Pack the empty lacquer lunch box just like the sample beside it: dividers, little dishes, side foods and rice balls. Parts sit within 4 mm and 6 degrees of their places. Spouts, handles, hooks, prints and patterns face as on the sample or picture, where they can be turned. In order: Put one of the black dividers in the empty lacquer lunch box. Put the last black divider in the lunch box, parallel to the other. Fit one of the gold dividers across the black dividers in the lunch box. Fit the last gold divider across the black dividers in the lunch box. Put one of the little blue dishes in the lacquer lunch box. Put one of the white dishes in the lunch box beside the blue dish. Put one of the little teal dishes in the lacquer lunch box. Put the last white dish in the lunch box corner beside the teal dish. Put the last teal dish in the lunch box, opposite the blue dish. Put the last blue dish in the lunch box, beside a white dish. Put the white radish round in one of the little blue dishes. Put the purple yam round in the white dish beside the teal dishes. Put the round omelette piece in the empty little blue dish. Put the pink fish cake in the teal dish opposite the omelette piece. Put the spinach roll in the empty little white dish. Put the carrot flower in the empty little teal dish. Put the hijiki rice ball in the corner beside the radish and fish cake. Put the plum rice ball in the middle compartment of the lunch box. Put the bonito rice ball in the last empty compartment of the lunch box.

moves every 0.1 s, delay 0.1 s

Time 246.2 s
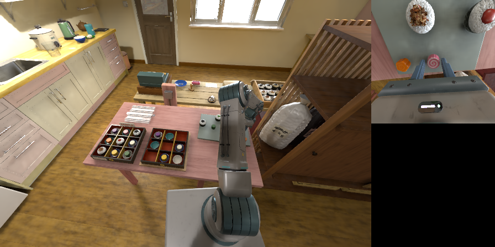C548 R603685398500600499519501598041e546577353

R500500500500500500497
hold
R500499500500500500497
hold
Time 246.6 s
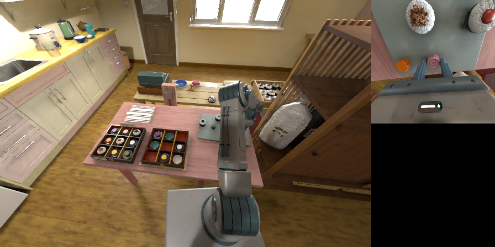C548 R603685398500600499519501598033e546577353

R500500500500500500497
hold
hold
hold
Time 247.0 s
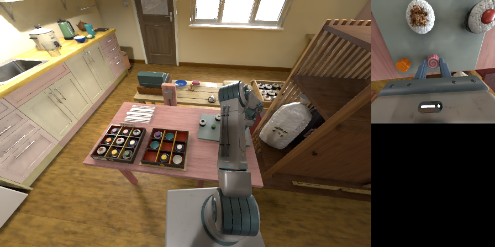C548 R603685398500600499519501598031e546577353

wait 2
R500487500
R500474500
R499465500
R494466499500499500500
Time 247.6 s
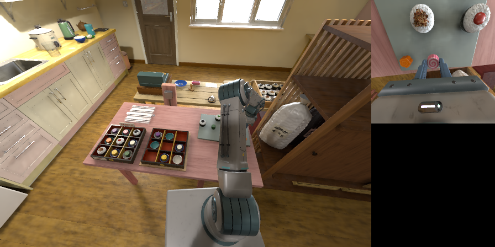C548 R603676398500600499519501598031e544572351

R479475498500497500500e480481491
R462485496500493500500e470481490
R446493495500484500500
R440496493500475500500
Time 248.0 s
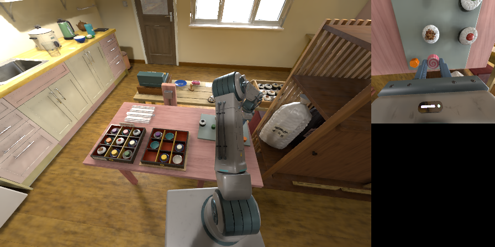C548 R589668397500600500507500600031e534563346

R438499493499466500500
R438500493499460500500
R438500494500458501500
R439500493500457501500
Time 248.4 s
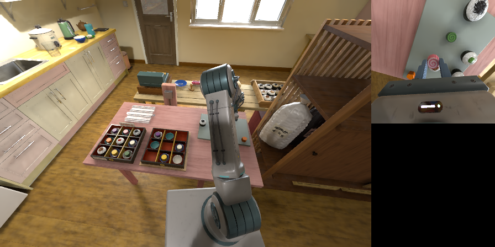C548 R562668394500600499453501588031e523554339

R440500493500457500500
R439500494500457500500e480489485
R439499494499458500500
R439500493499458501500
